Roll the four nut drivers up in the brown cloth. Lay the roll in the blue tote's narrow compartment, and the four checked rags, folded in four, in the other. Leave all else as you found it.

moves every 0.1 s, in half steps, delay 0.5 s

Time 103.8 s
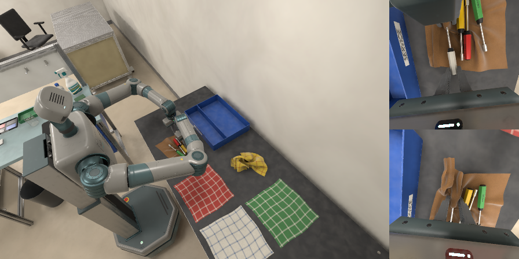C549 R451783454500600500420500439028e473705373 L429780482500600500420500440021e363706535

hold
R497512497
hold
R497510497
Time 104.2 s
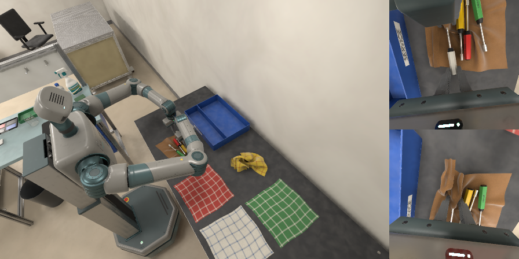C549 R451784454500600500420500439028e473705373 L429780482500600500420500439021e363705535

hold
hold
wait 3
L499494499
L499490499
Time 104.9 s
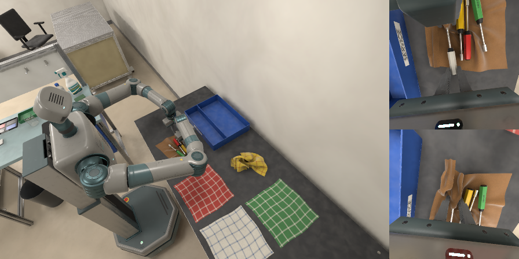C549 R451784454500600500420500439028e473705373 L429780482500600500420500439021e363706535

L499486499
L500486500
L501486499
L501486499
L500486497e503488503
L499486499
L499486499
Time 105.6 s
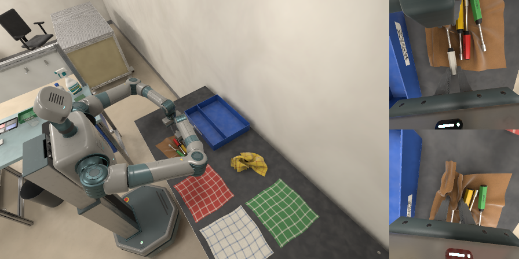C549 R451784454500600500420500439028e473705373 L429779482500600500420500440021e363705535

L500484500
L500486500
L501486499
L500486497
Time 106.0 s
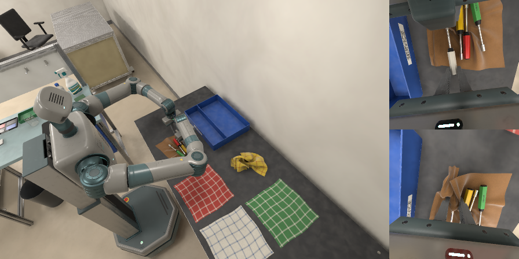C549 R451784454500600500420500439028e473705373 L429777482500600500420500440021e364703535

L499486499
hold
hold
hold
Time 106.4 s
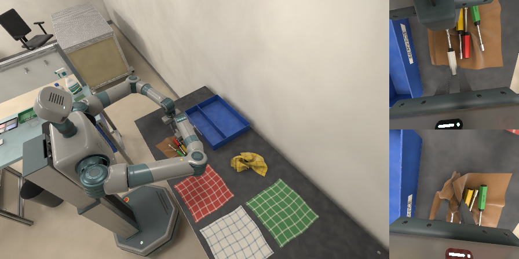C549 R451784454500600500420501439028e473705373 L429775482500600500420500439021e364702535

hold
hold
hold
hold
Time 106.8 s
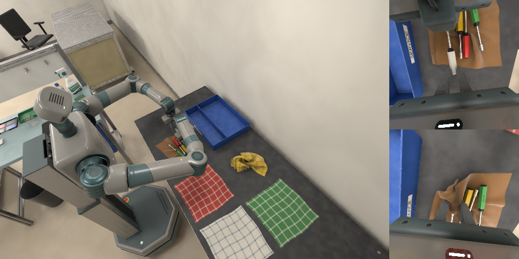C549 R451784454500600500420501439028e473705373 L429773482500600500420500439021e364701536

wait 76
L500494497
L500490497
L500486497
L499486499
L500484500
L500484500
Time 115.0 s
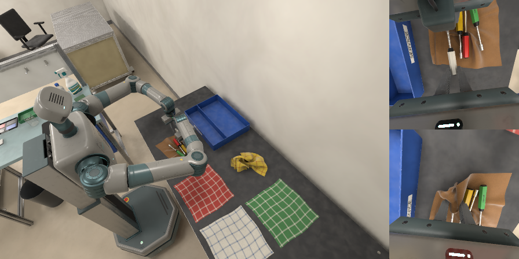C549 R451784454500600500420500439028e473705373 L429773482500600500420500439021e364701536

L500486500
L499486499
L499486499
L500486497
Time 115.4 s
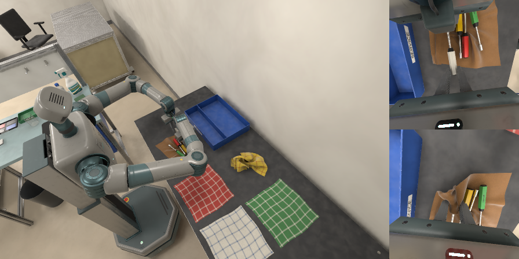C549 R451784454500600500420500439028e473705373 L429771482500600500420500439021e364700536

L501486499
L500486497
L499486499
L499486499
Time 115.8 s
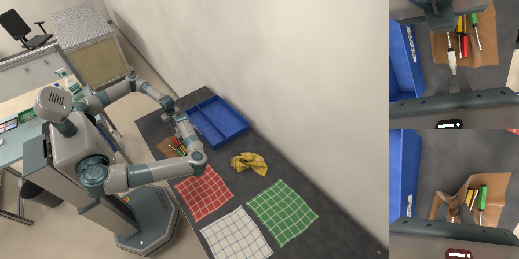C549 R451784454500600500420500439028e473705373 L429769482500600500420500439021e364699536

hold
hold
hold
hold
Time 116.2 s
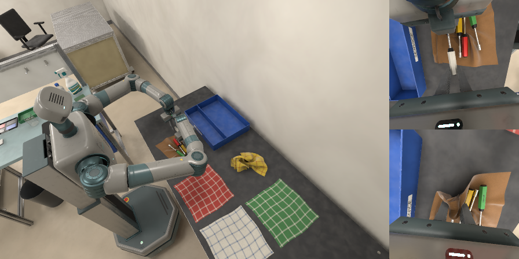C549 R451784454500600500420500439028e473705373 L429767482500600500420500439021e364698536

R499512496
hold
hold
hold
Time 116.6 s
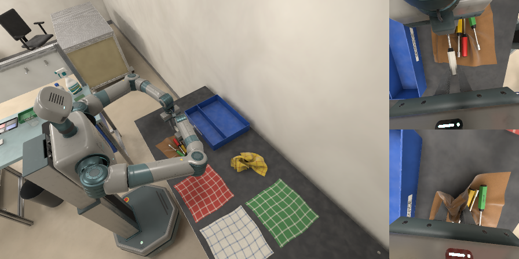C549 R451784454500600500420500439028e473705373 L429766482500600500420500439021e364698536

L500496500
L499492501
L499488501
L496486501
L496486501
L496486501
L499486501
L499486501
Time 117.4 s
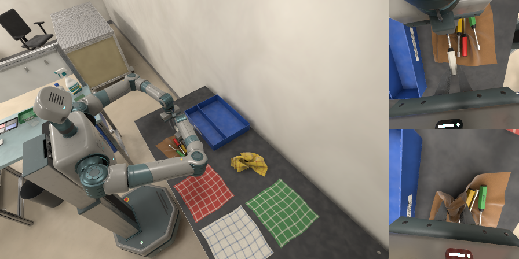C549 R451784454500600501421500439028e473705373 L429766483500600500420500439021e364697537

L499486501
L496486501
L497486503
L497486503
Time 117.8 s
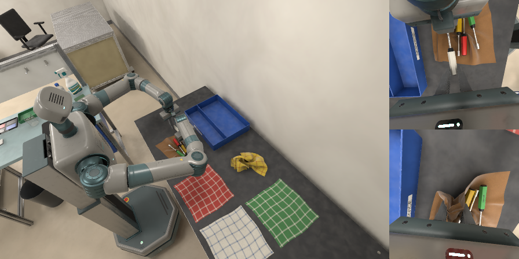C549 R451784454500600501421500439028e473705373 L428764483500600500420500439021e364696537

L499490501
hold
hold
hold
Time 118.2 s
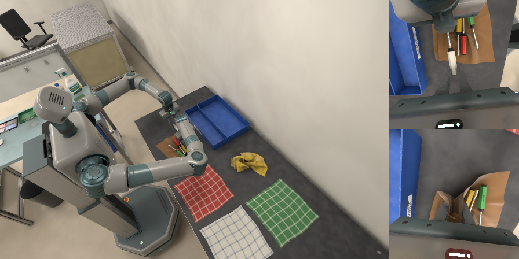C549 R451784454500600501421501439028e473705373 L428762483500600500420500439021e363695538

hold
hold
hold
hold
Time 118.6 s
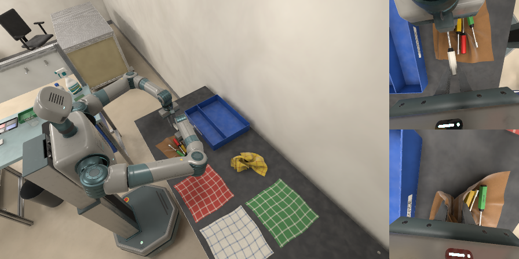C549 R451784454500600500421500439028e473705373 L428760484500600500420500439021e363694538

hold
L499496499
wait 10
L497498503
L494498506
L493496510
L491496511
L491496511
L490496510
